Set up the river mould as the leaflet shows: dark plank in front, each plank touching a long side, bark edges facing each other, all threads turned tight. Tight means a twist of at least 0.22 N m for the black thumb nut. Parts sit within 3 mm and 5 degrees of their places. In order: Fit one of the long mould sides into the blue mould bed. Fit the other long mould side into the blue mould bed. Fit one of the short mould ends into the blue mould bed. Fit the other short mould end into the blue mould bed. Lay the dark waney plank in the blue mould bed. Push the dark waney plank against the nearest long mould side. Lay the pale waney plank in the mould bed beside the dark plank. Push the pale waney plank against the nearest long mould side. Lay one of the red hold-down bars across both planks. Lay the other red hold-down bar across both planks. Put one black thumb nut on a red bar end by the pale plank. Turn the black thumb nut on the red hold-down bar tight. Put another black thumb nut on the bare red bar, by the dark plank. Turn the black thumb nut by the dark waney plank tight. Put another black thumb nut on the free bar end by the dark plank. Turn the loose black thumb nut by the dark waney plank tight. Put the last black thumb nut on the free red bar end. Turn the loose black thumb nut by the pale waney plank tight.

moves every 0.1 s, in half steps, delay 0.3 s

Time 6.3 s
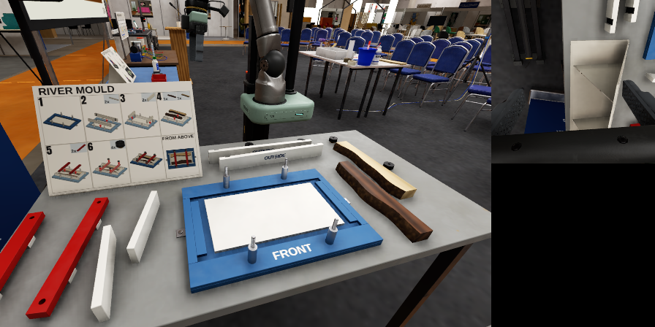C532 R459528456492598483536487408110e504449544

hold
R500494500
R500480500e500482500
R500464500e500464500
R500454500e500456500
R500454500e500458502
R500460500e500460500
R500476500e500464498
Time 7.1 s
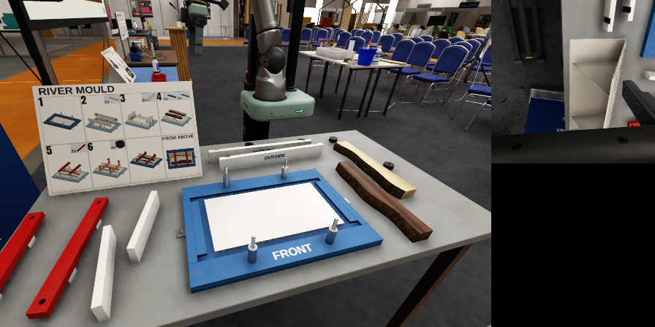C532 R459520456492598483536487408110e504443544

R500492500
hold
hold
hold
hold
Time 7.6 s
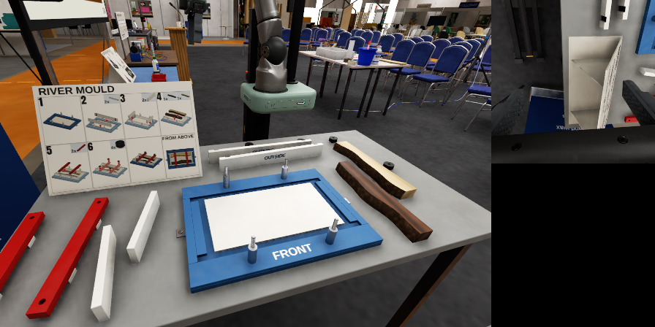C532 R459515456492598483536487408110e504436544

R514510496502500498500
R531526491505500493500
R550544482507500491500
R565556478508502489460
R577564476512502484460
R581568474511502482460
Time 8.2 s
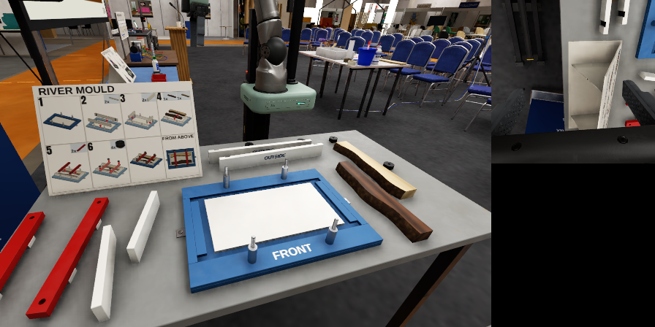C532 R464519454496599486535488407110e504436540

R581568472509502482469
R581568474510502484500
R583568473512502484500
R583568473511502482500
R581568474509502482500
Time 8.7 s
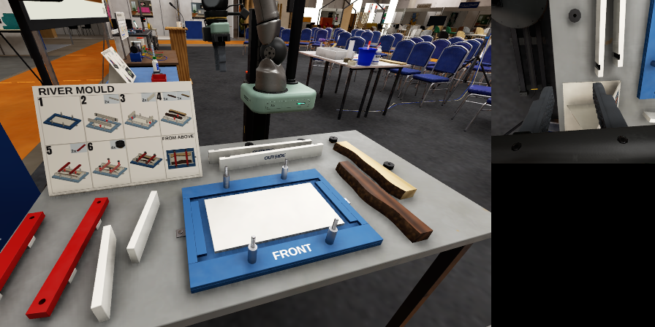C532 R485537447510599496532493406040e498437526

R579568474510502484500
R575568474508502485500e456542424
R567570478508502485500e462544425
R558574481506504487500
R544574483505502491500
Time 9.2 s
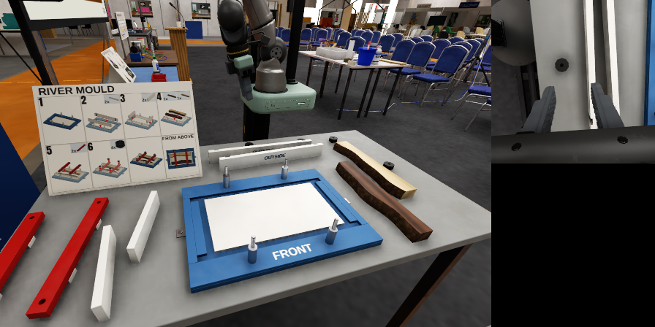C532 R507556440526596506530498404040e481447507

R527562492
R512546496500500498500
R502524500
hold
hold
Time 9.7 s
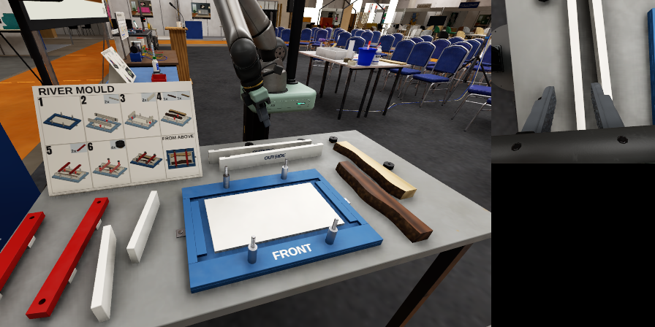C532 R519575436534593510528500404040e474459491

hold
hold
R502524498
R503550495e495526464
R503574495e492538451
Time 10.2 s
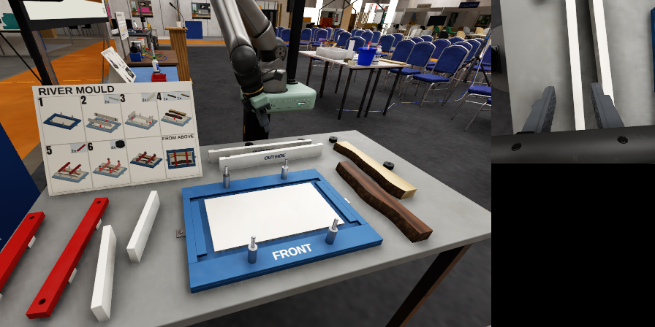C532 R519577436534593510528500404040e473460491

R504584497
R502576498e483552458
R500556498e482546472
R500530500e488526488
hold
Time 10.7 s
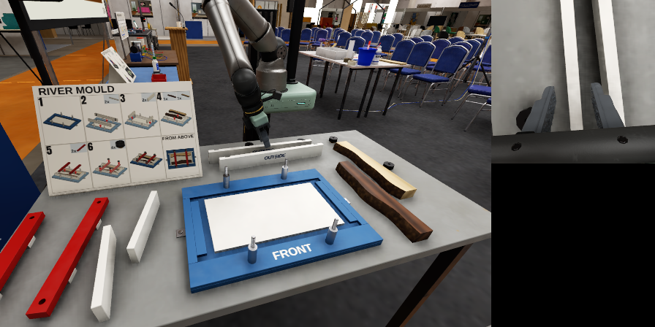C532 R520596435535593510528500404040e470471479

hold
hold
R500500500500500500461
hold
hold
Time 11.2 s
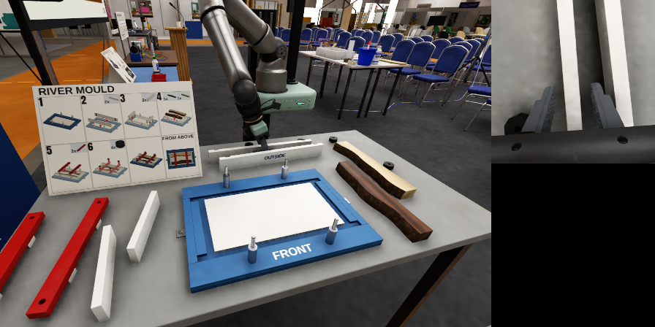C532 R520599435534593510528500404040e468475477

hold
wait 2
R500478500
R500454500
R498424500
R498400498500502500500
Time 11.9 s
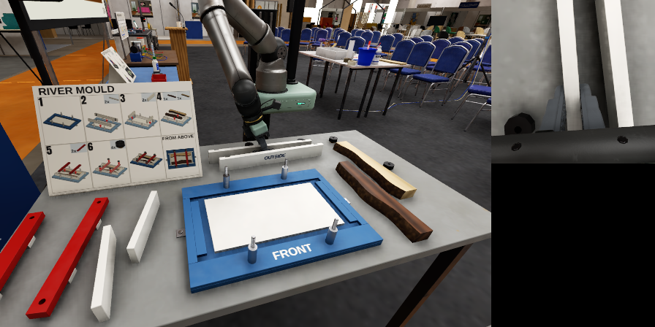C532 R520599435534593510528500404015e469474478

R499400494500510500500e520442554
R500418488502518500500e525450543
R500446474502536500500e524464527
R498470462500552500500e524472514
R495486456498560500500e527478504
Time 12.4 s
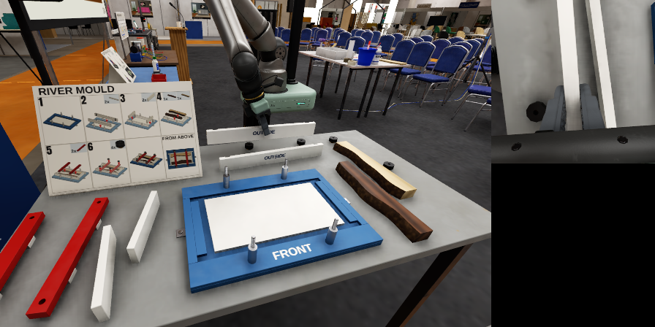C532 R520576434535594508523500403015e473460491

R495496456498562500500e530480497
R494500458500562500500e535480491
R493498457500562500500e542478485
R493498457500562500500e548478485
R494498458500562500500e546482483
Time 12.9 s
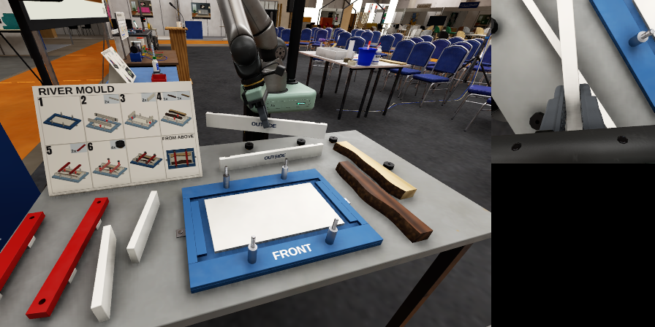C532 R519571424534593490471500404015e481453492

R492498459498562500500e540486484
R490498459498562502500e540488482
R492498461500562500500e547490477
R494498458500562500500e557490473
R492498463500556500500e543496477
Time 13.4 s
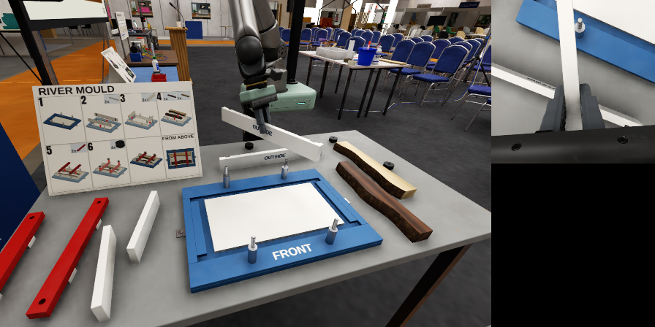C532 R517571412522593472421500439015e493449487

R493498469500550500500e522504483
R492498471500552500500e511508480
R491498467500556500500e509510476
R491498465500560500500e508514472
R491500465500562500500e509518468
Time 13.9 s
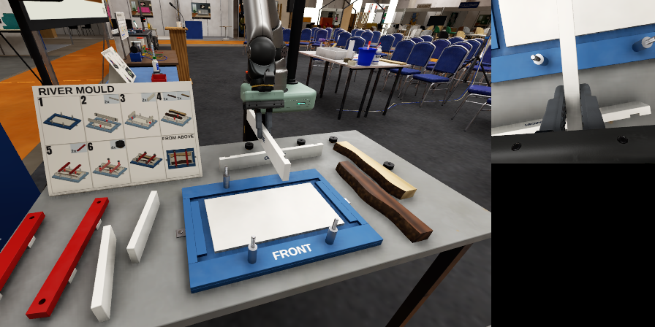C532 R515571402504593465401500488015e502448481

R493498465498564500500e507522467
R493498465498564500500e497528464
R493498465500562500500e486536462
R491500465500562500500e478544459
R493500467500562500500e475550457
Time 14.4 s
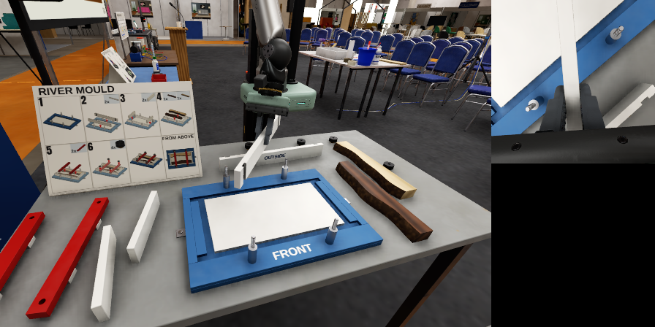C532 R513571392483593468411500545015e503454472

R493502467498562500500e473556456
R495514470498558500500e475564453
R494534475500546500500e475572453
R497556482500534500500e471576458
R499574492500518500500e462582465
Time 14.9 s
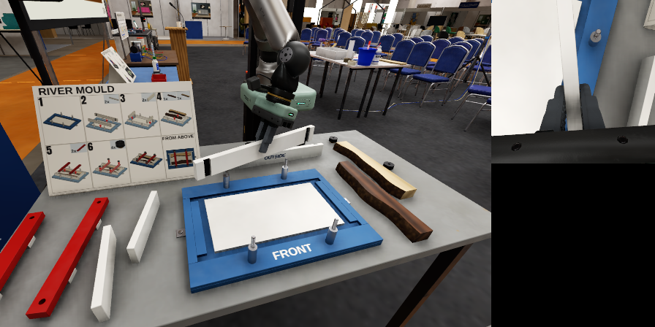C532 R510571382468593483453500588015e497469460

R500578498e460582474
R500564500498500498500e467564485
R502542500
R502520500
hold
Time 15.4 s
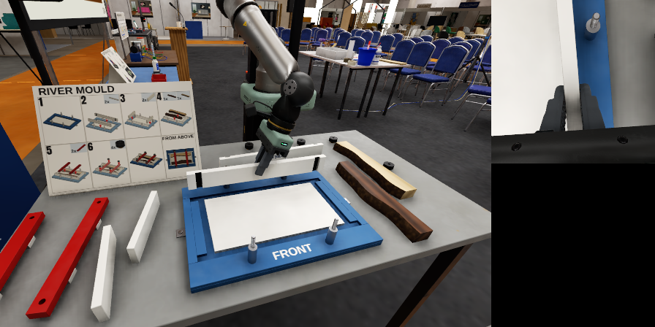C532 R510589379465593491473499596015e488490451

hold
hold
R500502502
R500506502
R500510502
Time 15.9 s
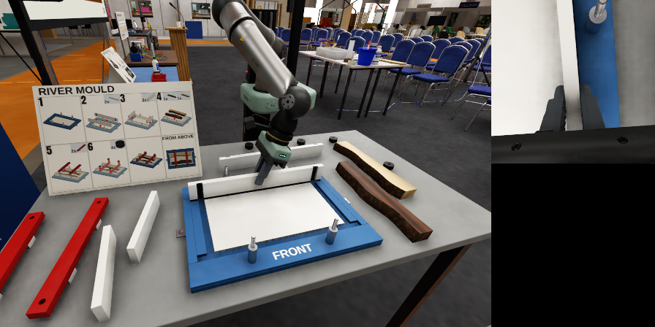C532 R510593379466593490473500596015e487492450

R500510500
R500510500
R500508500
R500506500
hold
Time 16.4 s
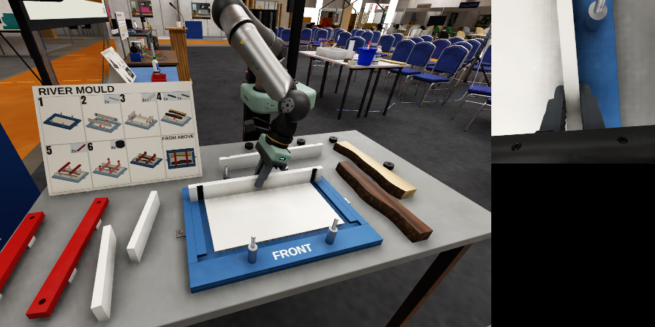C532 R510596379466593490473500596015e487493449

hold
R500502500500500500516
R500500500
hold
hold
hold
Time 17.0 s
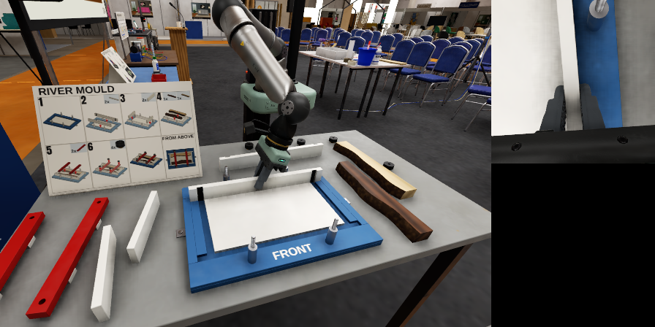C532 R510597379465593490472500596031e488494449

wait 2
R500482502
R500460502
R502440500
R507432503
R522440523
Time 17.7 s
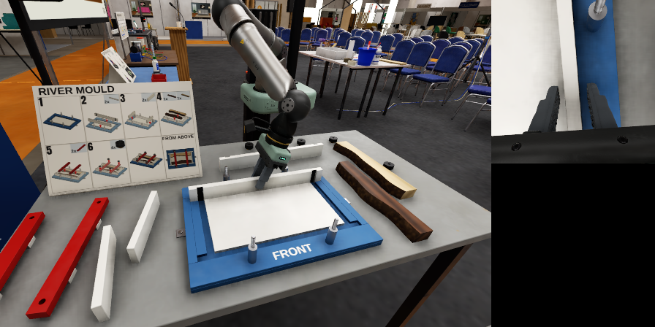C532 R510592380465593490472500596031e487491450

R539456547
R556476564500498502500
R570490576500498502508
R575496584500498502500
R575498584500498502500
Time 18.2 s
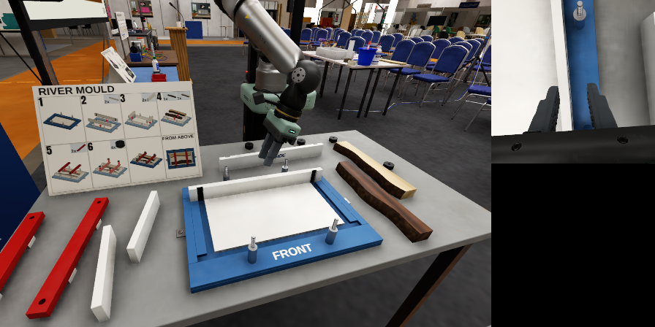C532 R518579388465593489472500596031e489479456

R575500584500498502500
R575502582
R575500582500498502500
R575500582
R573500580500498502500
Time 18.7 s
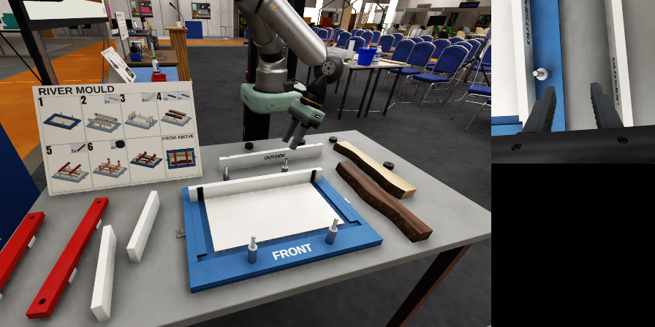C532 R539578411463592488470500595039e497471457

R566500573
R551500557502498500500
R534500537
R517500518
R505500505500500500500
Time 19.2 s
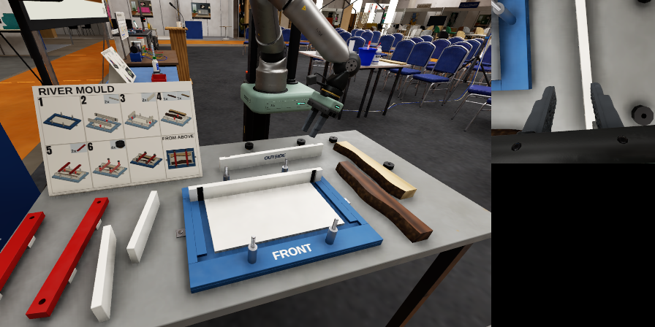C532 R557578431462592487468500595039e510468455

hold
hold
B500496500
B500484500
B500469500
B500455500
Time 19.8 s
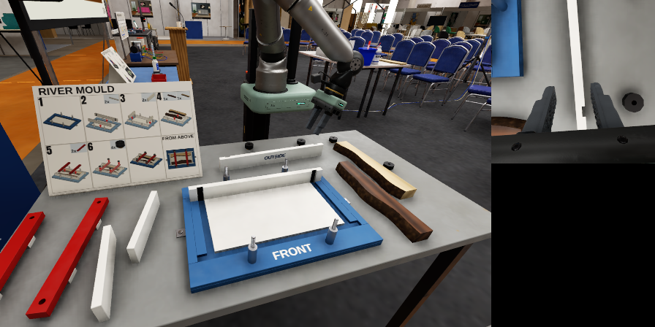C532 R559578434462592487468500595039e511468455

B500448500
B500446499
B500451499
B500462500
R502500502 B500477500
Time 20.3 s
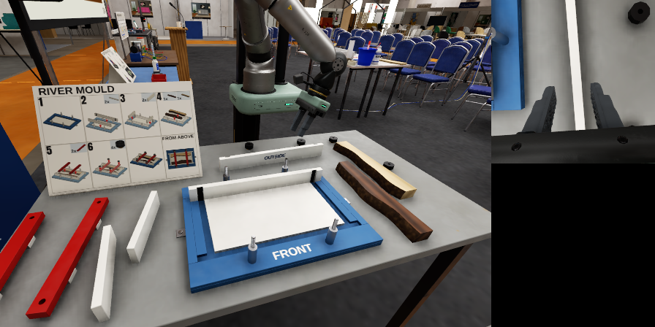C532 R539578428462592487468500595039e488468448

hold
hold
hold
hold
hold
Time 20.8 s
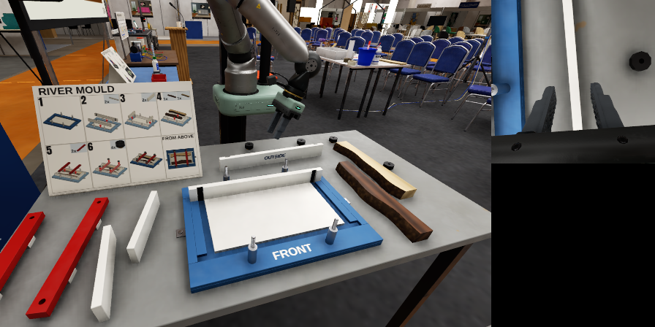C532 R524578424463592487468500595039e477468445

hold
R500522500
R498548500
R498570500
R498580500
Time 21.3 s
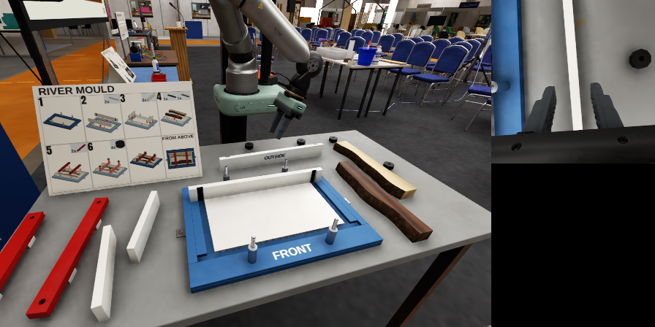C532 R525578424462592487468500595039e478469444

R500572500e502564461
R500554500e489564467
R500528500e489540481
hold
R500500500
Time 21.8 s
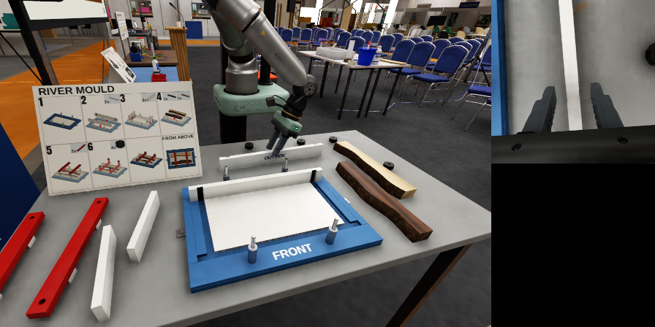C532 R525597424462592488468500595039e479485434

R498500500500500500461
hold
hold
hold
hold
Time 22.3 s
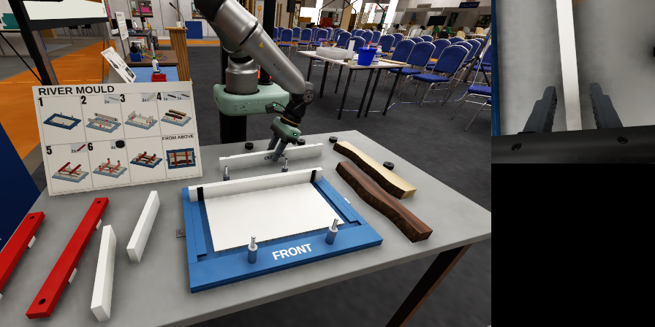C532 R524599424462592487468500595014e478487433

hold
R502478498
R500450500
R499418504
R499394506
R498382510
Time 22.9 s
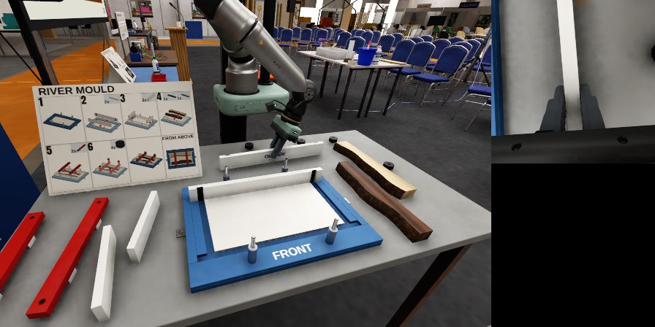C532 R525594424462592487468500595015e477483435

R496386513
R496412513
R498440510
R499470504
hold
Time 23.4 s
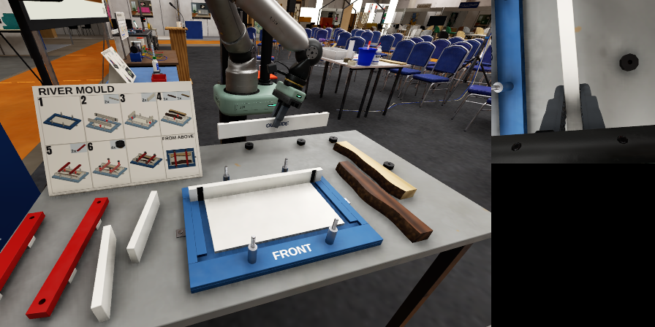C532 R524566427463592487468500595015e471463451

hold
hold
hold
R500498500
R498494500
R494488501
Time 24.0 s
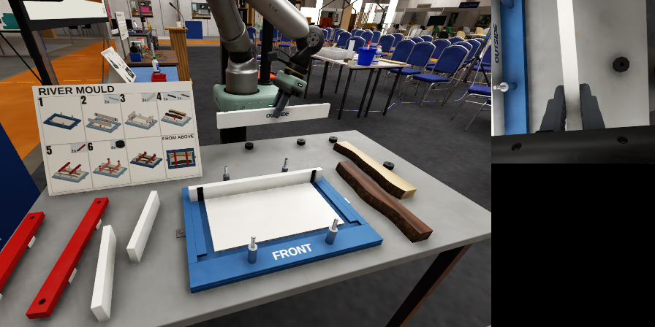C532 R524562427462592488468500595015e471461453

R490484502e497486519
R488482502500502500500e500478526
R488478504e501472532
R486472504500502500500e501468536
R483468505e502464542
